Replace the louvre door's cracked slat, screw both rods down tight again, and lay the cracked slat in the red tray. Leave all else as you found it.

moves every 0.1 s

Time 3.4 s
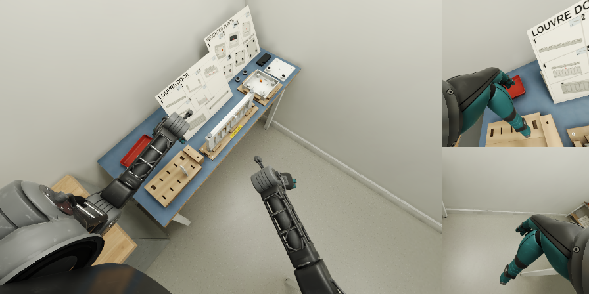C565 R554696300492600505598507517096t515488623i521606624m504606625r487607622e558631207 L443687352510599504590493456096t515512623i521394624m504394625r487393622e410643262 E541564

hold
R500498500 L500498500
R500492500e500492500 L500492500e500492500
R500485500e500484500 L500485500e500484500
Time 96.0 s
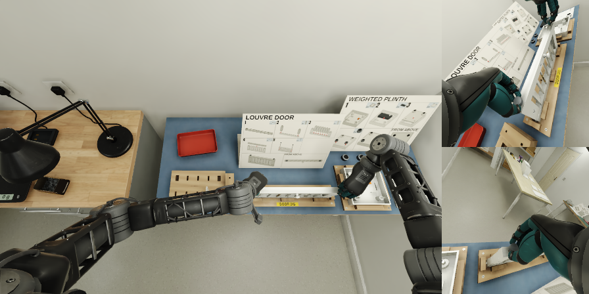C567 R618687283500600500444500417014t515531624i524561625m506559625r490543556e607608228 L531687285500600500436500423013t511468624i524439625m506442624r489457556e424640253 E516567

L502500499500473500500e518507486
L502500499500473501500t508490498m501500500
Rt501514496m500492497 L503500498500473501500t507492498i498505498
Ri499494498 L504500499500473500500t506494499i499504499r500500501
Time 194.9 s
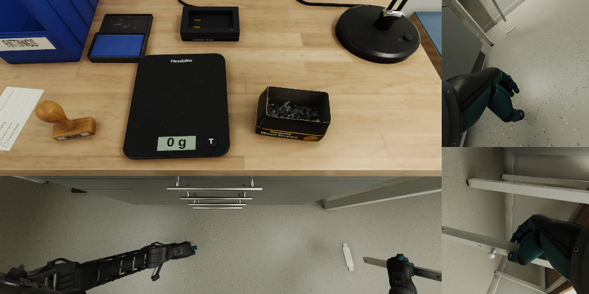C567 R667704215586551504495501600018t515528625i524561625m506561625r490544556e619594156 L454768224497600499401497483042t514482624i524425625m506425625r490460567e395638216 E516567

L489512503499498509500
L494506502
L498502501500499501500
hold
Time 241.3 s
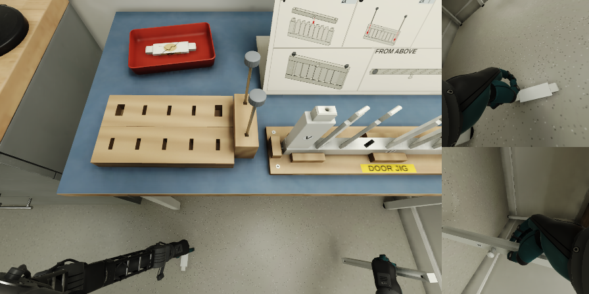C567 R649706215576565504495500600018t516529625i525562625m508562625r490544556e580615132 L446774223476597495407476472000t533422594i529390621m505460564r490462559e399640215 E516567

R449503502500500514500 L494496488501481499500
R450503501500500514500 L495496488501481499500
R449503501500500514500e511482493 L495497488501481499500
R447504502500500514500e510485495 L492498488501481499500
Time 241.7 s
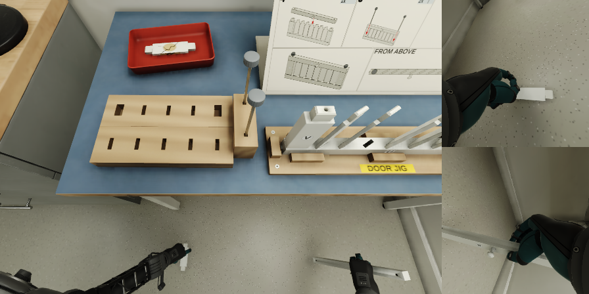C567 R625708215561579504495499600018t516529625i525562625m508562625r490544556e583606127 L444773218480597489419477446000t533422594i529390621m505460564r490462559e402637197 E516567

R446505502500500514500e508489497 L490500488501481499500
R447506502501500515500e504493498 L491503488501482499500
R449508502501500515500 L493505488501482499500
R450511501500500515500 L494506488501481499500
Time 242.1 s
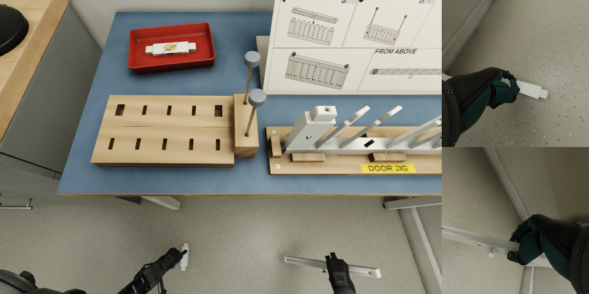C567 R605711216545589504495498600018t516529625i525562625m508562625r490544556e585604126 L440774213485598486434479428000t533422594i529390621m505460564r490462559e413636186 E516567

R450515501500500516500 L494506487500481499500
R451519501500500516500 L493506488500481499500
R452523501500501516500 L492506489501482500500
R454526501500501516500 L493506489501483500500e515503502
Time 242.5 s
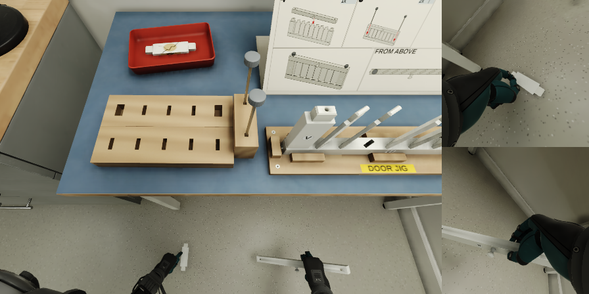C567 R580721216521598503497497600018t516529625i525562625m508562625r490544556e582608128 L437777207492598483459481411000t533422594i529390621m505460564r490462559e423636183 E516567

R456529501500501517500 L495505491500486499500
R458532500500501517500 L496503494500490500500
R458534500500501517500 L498501497500495500500
R459534500500501516500
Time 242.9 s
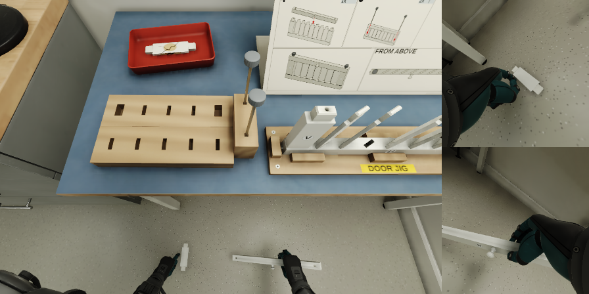C567 R561735215496600503499497600018t516529625i525562625m508562625r490544556e577618133 L436778204495598482470481406000t533422594i529390621m505460564r490462559e426637184 E516567

R459533500500501516500
R458534500500501517500
R459534500500501517500
R460533500500501516500
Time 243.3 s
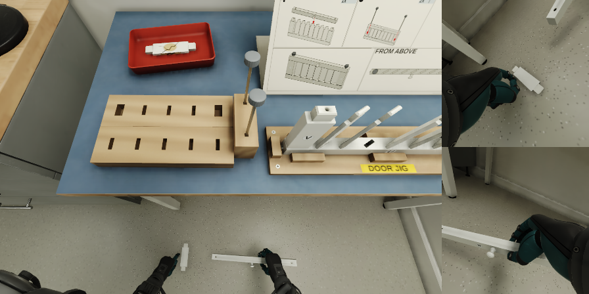C567 R542750215473596503502497600018t516529625i525562625m508562625r490544556e569628141 L436778204494598482470481407000t533422594i529390621m505460564r490462559e426637184 E516567

R463530499500501514500
R466527499500501513500e477520526
R473523499500501509500
R478519500499501506500
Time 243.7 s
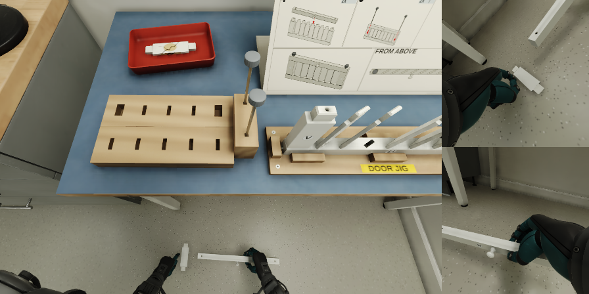C567 R528761215458591504504497600018t516529625i525562625m508562625r490544556e559637153 L436778204494598482470481407000t533422594i529390621m505460564r490462559e426637184 E516567

R482516500499500503500
R484515500
R486513500500500501500
R487511500
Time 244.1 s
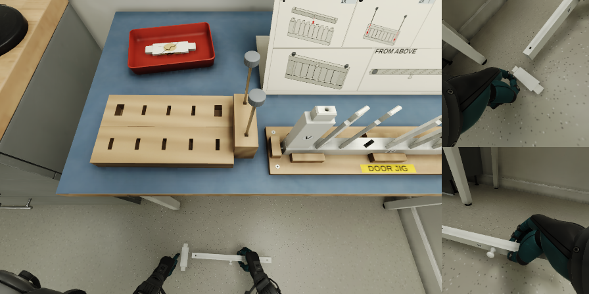C567 R522767215456590504504498600018t516529625i525562625m508562625r490544556e552641161 L436778204494598482470481407000t533422594i529390621m505460564r490462559e426637184 E516567

R492507499
hold
hold
hold
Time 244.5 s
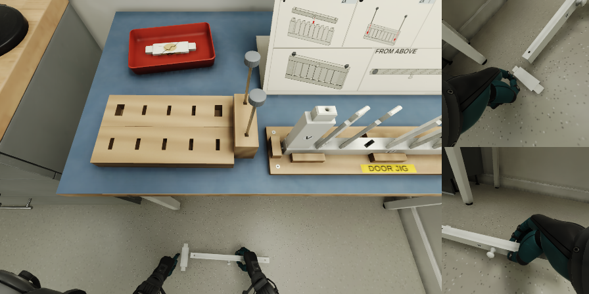C567 R520768215456590504504498600018t516529625i525562625m508562625r490544556e550642164 L436778204494598482470481407000t533422594i529390621m505460564r490462559e425637184 E516567

hold
hold
R499500501
hold
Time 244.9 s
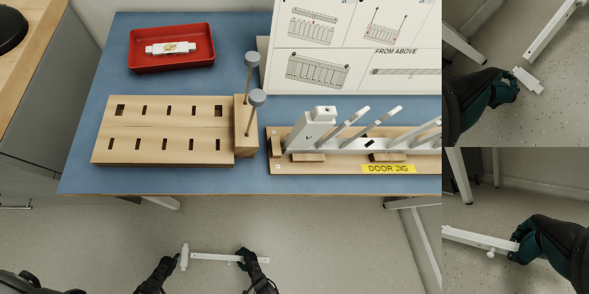C567 R520768215456590504504498600018t516529625i525562625m508562625r490544556e550642164 L436778204494598482470481407000t533422594i529390621m505460564r490462559e426637184 E516567

R499501500 L500502500
R496504499 L500504501501500500500
R492506499 L499506503
R490507500 L498507503501500500500
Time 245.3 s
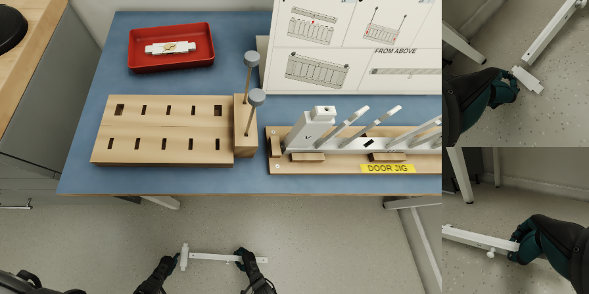C567 R518770215456590504504498600018t516529625i525562625m508562625r490544556e548643167 L436780205495598483470482406000t533422594i529390621m505460564r490462559e426638187 E516567

R490507499 L498506504
R492506500
R494505498
R497504499
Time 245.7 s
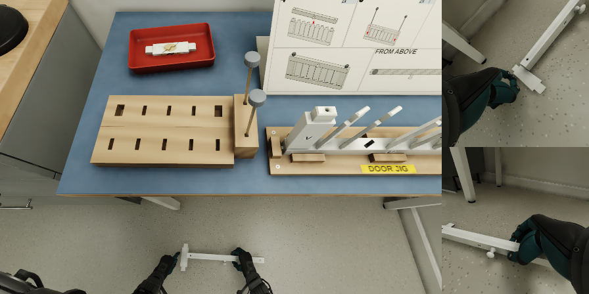C567 R515773214456590504504498600018t516529625i525562625m508562625r490544556e545645173 L435781206494598483470482406000t533422594i529390621m505460564r490462559e427640191 E516567

R499503499
hold
hold
R500500500
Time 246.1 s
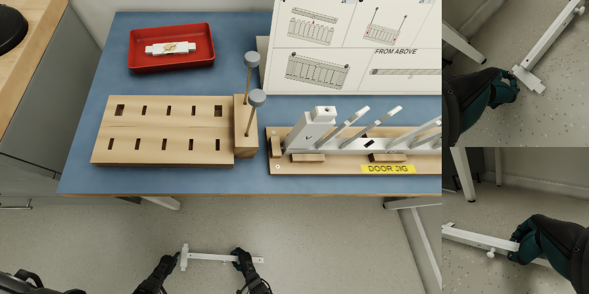C567 R515774214456590504504498600018t516529625i525562625m508562625r490544556e545645175 L435781206494598483470482406000t533422594i529390621m505460564r490462559e427640191 E516567

hold
hold
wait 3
R499500500
hold
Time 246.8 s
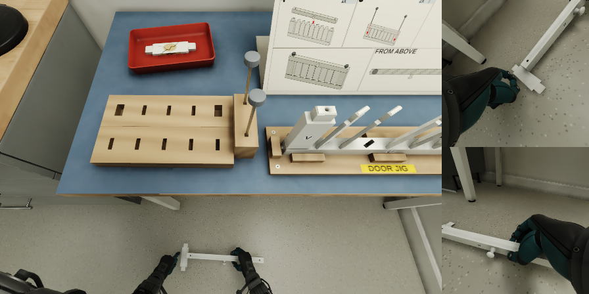C567 R515774214456590504504498600018t516529625i525562625m508562625r490544556e545645175 L435781206494598483470482406000t533422594i529390621m505460564r490462559e427640191 E516567

hold
hold
R502500500
R503500500t504530489m497485494
R503502500
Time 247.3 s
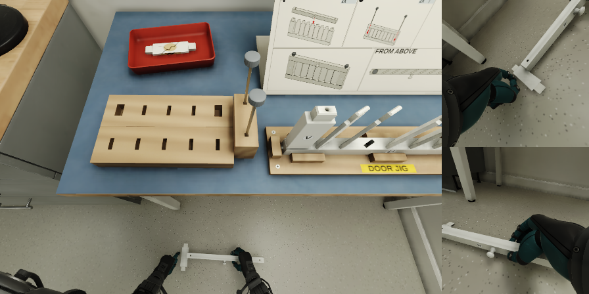C567 R516774214456590504504498600018t516529625i525562625m507562626r490544556e545645176 L435781206494598483470482406000t533422594i529390621m505460564r490462559e427640191 E516567

R501503500
R499503501i497487496m500487495
Rt503529489m501488495
R499501500
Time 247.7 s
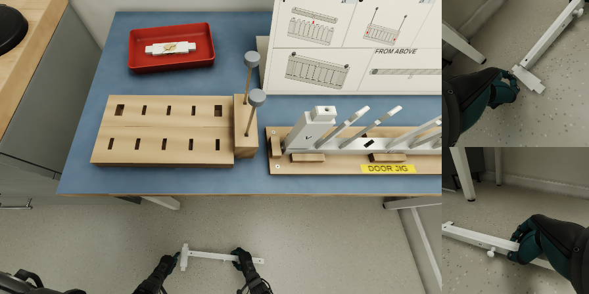C567 R516775215456590504504498600018t517529625i525563626m505562626r490544556e545646181 L435781206494598483470482406000t533422594i529390621m505460564r490462559e427640191 E516567

Rt502527490 L500500499
Rt502526490i498488495
Rt502525491i498488496
Rm499488494
hold
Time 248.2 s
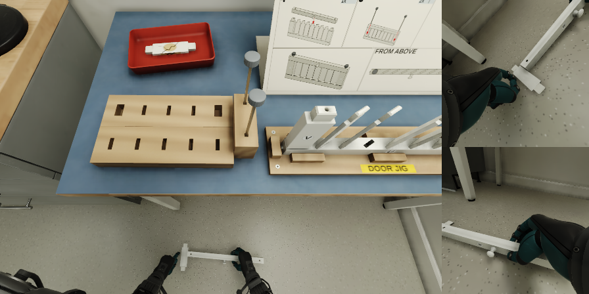C567 R516775214456590504504498600018t517529625i525563626m506562626r490544556e545646182 L435781206494598483470482406000t533422594i529390621m505460564r490462559e427640191 E516567

Rt502526490
L500501501e496501503
Rt502528489i497486495m499487494 Le495502505
Rt502529489m499486494e500500503 L500501502
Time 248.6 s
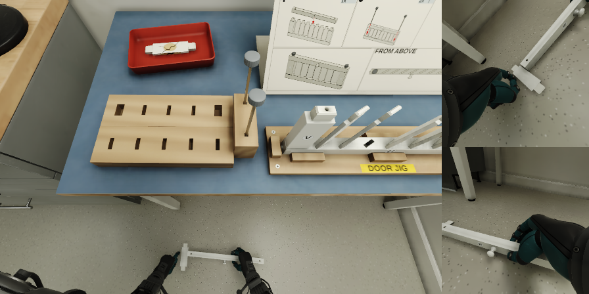C567 R516775214456590504504498600018t516529624i524563626m505562626r490544556e545646182 L435781206494598483470482406000t533422594i529390621m505460564r490462559e425641192 E516567

Rt502530488i497485495 L500501502
L500501501
L500501499
L500501499
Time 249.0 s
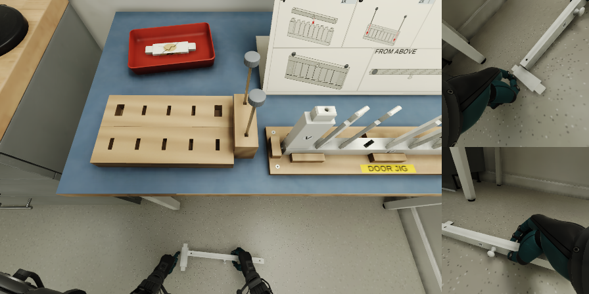C567 R516775214456590504504498600018t516530624i524563626m505562626r490544556e545646182 L435782206494598483470482406000t533422594i529390621m505460564r490462559e426641193 E516567

Rt502530488 L500501500
L500501501
L500502500
hold
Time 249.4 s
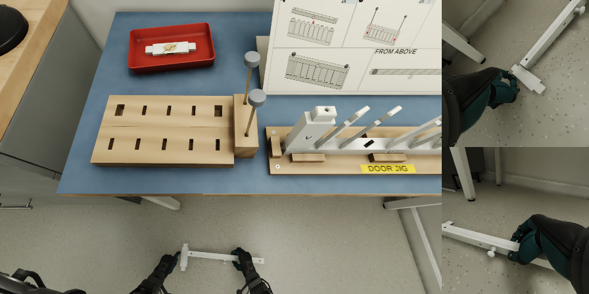C567 R516775214456590504504498600018t516530624i524563626m505562626r490544556e545646182 L435782206495598483470482406000t533422594i529390621m505460564r490462559e426642195 E516567

L500501500
L500500500
Li499500500
hold
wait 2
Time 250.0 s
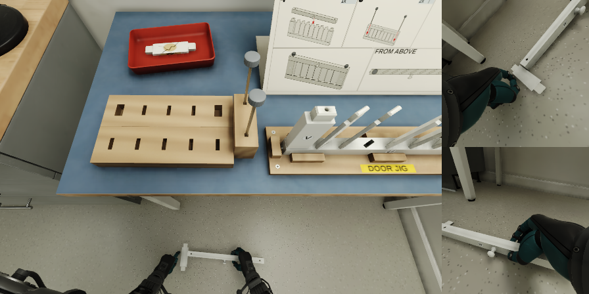C567 R516775214456590504504498600018t516530624i524563626m505562626r490544556e545646182 L435782206495598483470482406000t533422594i529390621m505460564r490462559e426642195 E516567

Rt501530488
hold
L501500499i501500500
L503500499
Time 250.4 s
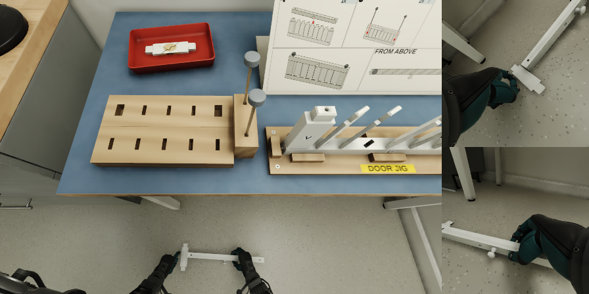C567 R516775214456590504504498600018t514530624i524563626m505562626r490544556e545646182 L436782206495598483470482406000t533422594i529390621m505460564r490462559e426642195 E516567

Rt502529489m501485493 L504500500
L504500500
L504500500
Rt502528489i498486495 L503500500
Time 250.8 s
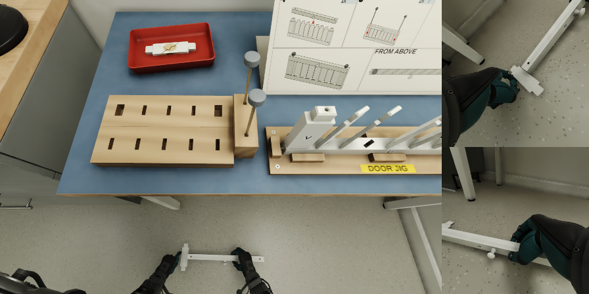C567 R516775214456590504504498600018t514529624i524562626m507562626r490544556e545646182 L437782206495598483470482406000t533422594i529390621m505460564r490462559e427642195 E516567

L503500500e497501503
Rt502527490i498487496m499486494e500500500 Le497501503
L501500500i501499500
Ri498488496
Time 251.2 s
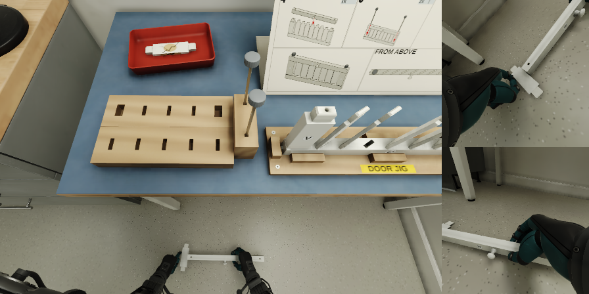C567 R516775214456590504504498600018t514529624i524562626m507562626r490544556e545646183 L438782206495598483470482406000t533422594i528391622m505460564r490462559e426642195 E516567

Rt502526491
hold
hold
L499500500
R500500500500500499500t503525491i498489496m499487494 L497500500i502499499
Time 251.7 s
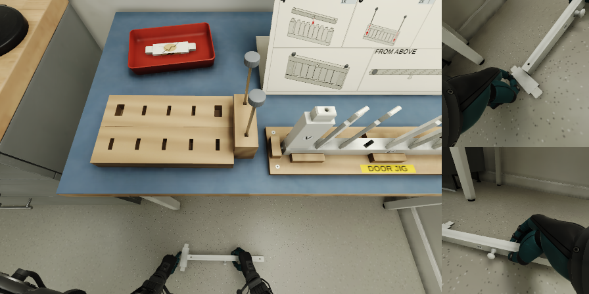C567 R516775214456590504504498600018t514529625i524562626m507562626r490544556e545646183 L438782206495598483470482406000t533422594i528391622m505460564r490462559e426642195 E516567

L497500498500500500500
R500500499 L497500496i502499499
Rt503527490i498488496m499486494 L498500495i501499500
Rt503528489m499486493 L499500496i499500500
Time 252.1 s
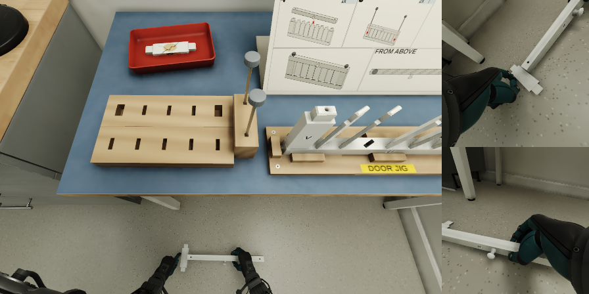C567 R516775214457590504504498600018t514529625i524562626m507562626r490544556e544646181 L437782204495598483470482406000t533422594i530389621m505460564r490462559e426642195 E516567

L500500497
Rt503528490m498485493
Ri498487495
Rt504529489
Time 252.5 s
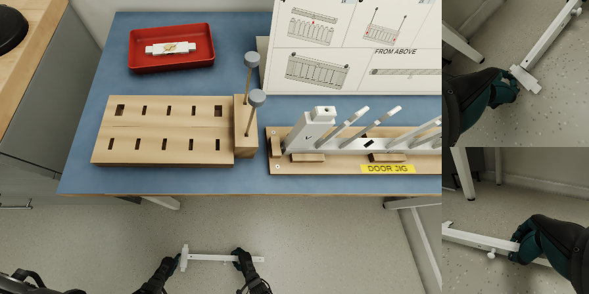C567 R516775214457590504504498600018t514529624i524562625m505562626r490544556e544646181 L437782204495598483470482406000t533422594i529390621m505460564r490462559e426642196 E516567

hold
hold
Rt504530488i498486495 L502501500
Rt504531488 L503501500
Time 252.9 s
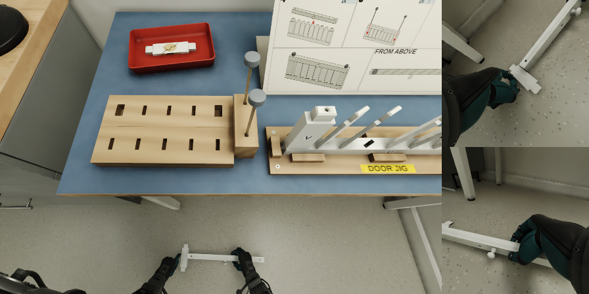C567 R516775214457590504504498600018t514529624i524562625m505562626r490544556e544646181 L437783204495598483470482406000t533422594i528390621m505460564r490462559e426642196 E516567

Rm500484493 L504500501
L504500500
Li501501501
L502500500
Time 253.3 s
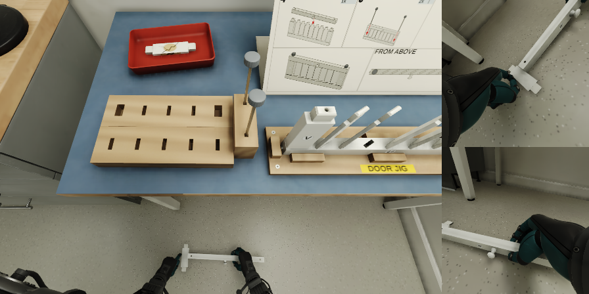C567 R516775214457590504504498600018t514529624i524562625m505562626r490544556e544646181 L438782204495598483470482406000t533422594i528391622m505460564r490462559e427642196 E516567

Li502500500
Rt504530489m500485493
L501501500
Li503499500
Li503498500
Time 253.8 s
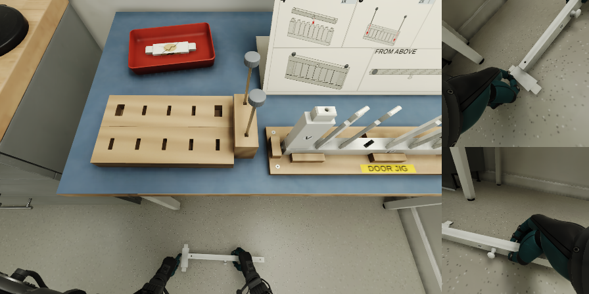C567 R516775214457590504504498600018t514529625i524562625m506562626r490544556e544646181 L438783204495598484471483406000t533422594i528391622m505460564r490462559e427642196 E516567

hold
Li503498499
L501500501500501498500i503498499
Rt504529489 L501499501500501497500
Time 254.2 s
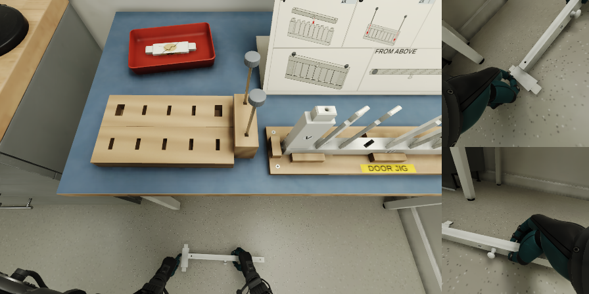C567 R516775214457590504504498600018t514529625i524562625m506562626r490544556e544646181 L438782204496599484470483406000t533422594i528391622m505460564r490462559e427642197 E516567

L500499500499501496500i504497498
L500498499499500495500
L500498500500500494500
L500497500500501493500
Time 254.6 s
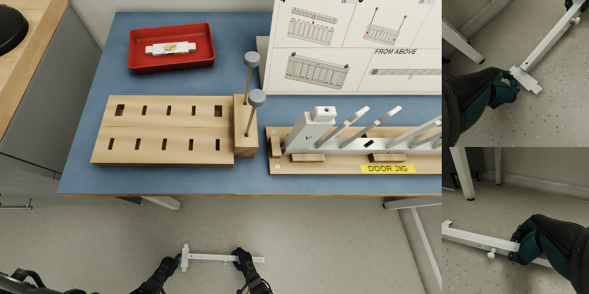C567 R516775214457590504504498600018t514529625i524562625m506562626r490544556e545646181 L438782204502599483470485406000t533422594i528390621m505460564r490462559e424642197 E516567

L501497501500501493500
L501498500500501493500
L502498500500501493500
L502498501500501493500
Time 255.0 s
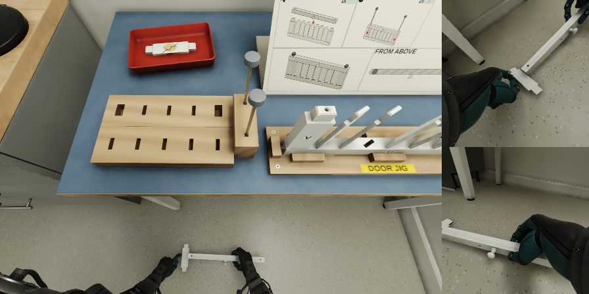C567 R516775214457590504504498600018t514529625i524562625m506562626r490544556e545646181 L438781204512598483468488406000t533422594i528390621m505460564r490462559e423643201 E516567

L502498500500501494500
Re499500499 L502498501499501495500e502502509
L502498500499501497500
Li504499500
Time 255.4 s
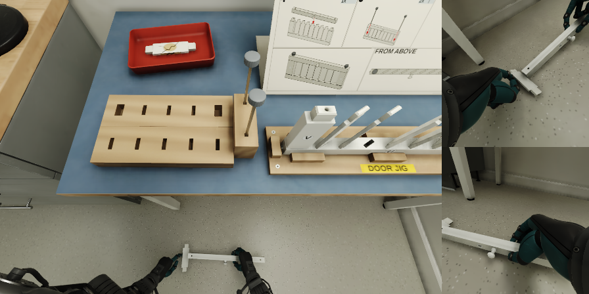C567 R516775214457590504504498600018t514529625i524562625m506562626r490544556e545646181 L438780204519597483467490406000t533422594i529390621m505460564r490462559e424644205 E516567

hold
hold
Le495498494
L503499500
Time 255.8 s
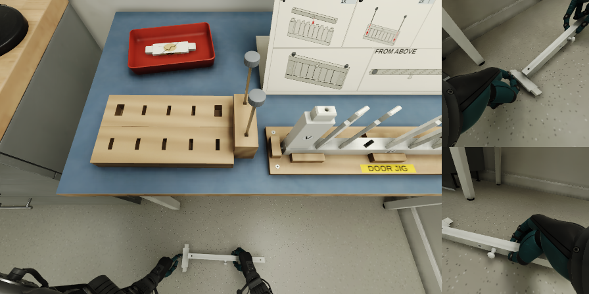C567 R516775214457590504504498600018t514529625i524562625m506562626r490544556e544646181 L438780204519597483467490406000t533422594i529390622m505460564r490462559e423644204 E516567

L503498500i503498499
L504498500
L504497500
L504497500
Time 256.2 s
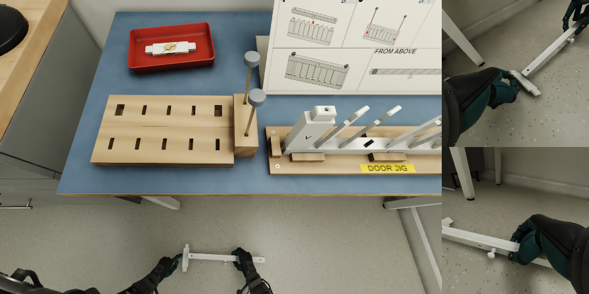C567 R516775214457590504504498600018t514529625i524562625m506562626r490544556e544646181 L439778204519597483467490406000t533422594i530389621m505460564r490462559e418642197 E516567

hold
Li501500500
hold
Li500501500
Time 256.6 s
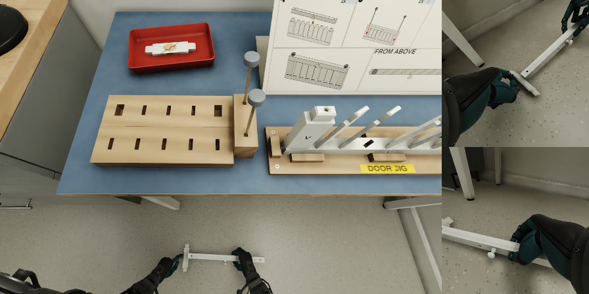C567 R516775214457590504504498600018t514529625i524562625m506562626r490544556e544646181 L440778203519597483467490406000t533422594i531389621m505460564r490462559e417641196 E516567

hold
Li500501500
Li500501500
L501500500
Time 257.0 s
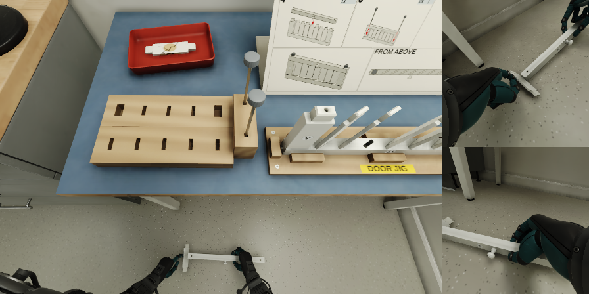C567 R516775214457590504504498600018t514529625i524562625m506562626r490544556e544646181 L440778204519597483467490406000t533422594i530390621m505460564r490462559e417641196 E516567

L503499500i500501501
Rt505529489 L504499500i500501501
L504499499
L504500500
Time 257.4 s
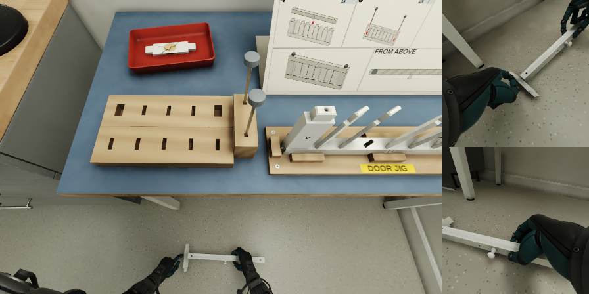C567 R516775214457590504504498600018t514529625i524562625m506562626r490544556e544646181 L441777204519597483467490406000t533422594i528390621m505460564r490462559e416640194 E516567

L504500500
L503501500
hold
hold
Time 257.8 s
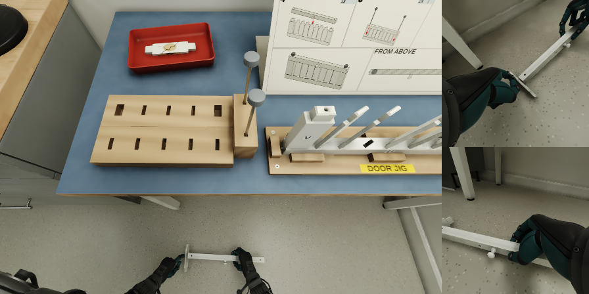C567 R516775214457590504504498600018t515529625i524562625m506562626r490544556e544646181 L443776204519597484467491406000t533422594i529389621m505460564r490462559e416640193 E516567

L501501500
L502501500
R499500500
L501501500
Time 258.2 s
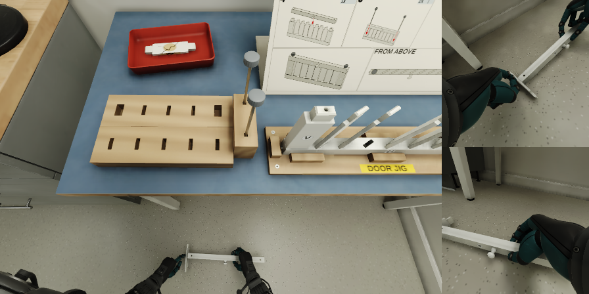C567 R516775214457590504504498600018t515529625i524562625m506562626r490544556e544646181 L444776204519597484467491406000t533422594i530390621m505460564r490462559e416640193 E516567

R500500501 L501501500i499502501
R501500501 L502501500i498502501
R502500500 L502502500
R503500500 L502502499
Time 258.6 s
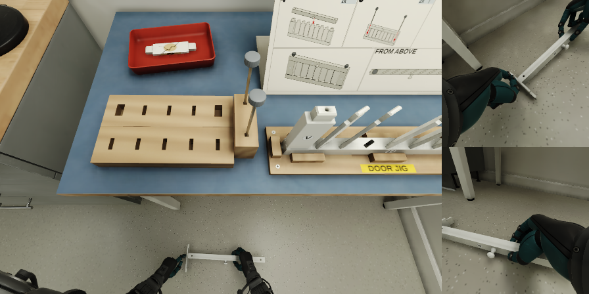C567 R517775214457590504504498600018t515529625i524562625m506562626r490544556e545646181 L444776204519597484467491406000t533422594i529390622m505460564r490462559e417639192 E516567

R503500500 L503502500
R503500501
hold
Li498502500
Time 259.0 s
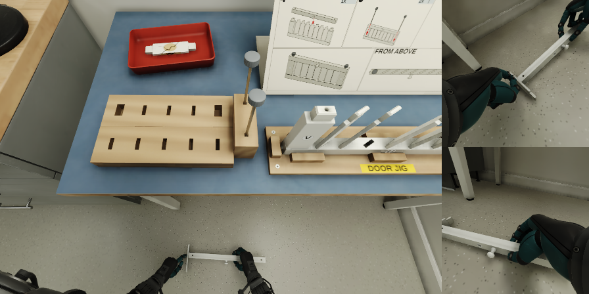C567 R518775214457590504504498600018t515529625i524562625m506562626r490544556e545646181 L445776204519597484466491406000t533422594i529390621m505460564r490462559e417640192 E516567

hold
hold
R501499500 L500502499
Li498503501
